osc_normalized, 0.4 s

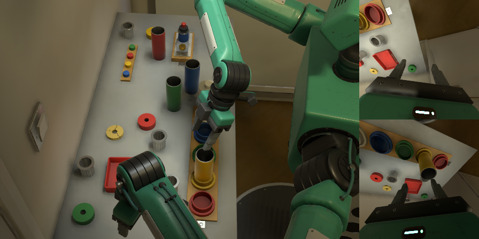R 378 109 181, 27 22 -94, -62 78 0, 63. L 474 400 211, 17 -4 -99, 25 97 0, 71. Camera 267 815 1085, 15 -63 -76, -97 -24 1

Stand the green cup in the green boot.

[0.283, -0.482, 0.091, 0.004, 0.002, -0.121, -0.31, 0.001, -0.003, 0.001, 0.000, 0.000, 0.000, -0.28]
